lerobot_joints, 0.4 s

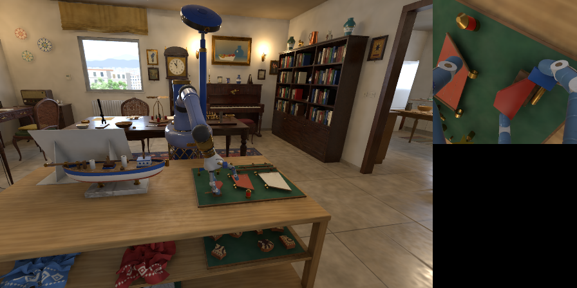R joints -2 67 5 54 20 56 89, 689 140 63, 4 37 -93, -9 -92 -37, 108, tips 0 -69 146, 51 28 146, -52 29 147. Torso joints 576. Base. Camera 1471 -47 507, -93 19 -31, 19 98 2
{"j1.pos": -1.9, "j2.pos": 67.2, "j3.pos": 5.5, "j4.pos": 54.3, "j5.pos": 20.1, "j6.pos": 56.2, "j7.pos": 88.6, "grip.pos": 76, "thumb_x.pos": 0.0, "thumb_y.pos": -68.7, "thumb_z.pos": 146.4, "index_x.pos": 50.6, "index_y.pos": 27.9, "index_z.pos": 146.4, "middle_x.pos": -51.6, "middle_y.pos": 29.4, "middle_z.pos": 146.5, "t1.pos": 575.8, "forward.pos": 0.0, "left.pos": 0.0, "turn_left.pos": 0.0}

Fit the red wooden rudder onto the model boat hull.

{"j1.pos": -5.7, "j2.pos": 49.1, "j3.pos": 1.1, "j4.pos": 82.2, "j5.pos": 14.1, "j6.pos": 34.0, "j7.pos": 82.8, "grip.pos": 65, "thumb_x.pos": 0.0, "thumb_y.pos": -68.1, "thumb_z.pos": 146.7, "index_x.pos": 28.8, "index_y.pos": 24.8, "index_z.pos": 145.2, "middle_x.pos": -30.0, "middle_y.pos": 26.4, "middle_z.pos": 145.9, "t1.pos": 575.7, "forward.pos": 0.0, "left.pos": 0.1, "turn_left.pos": 0.0}
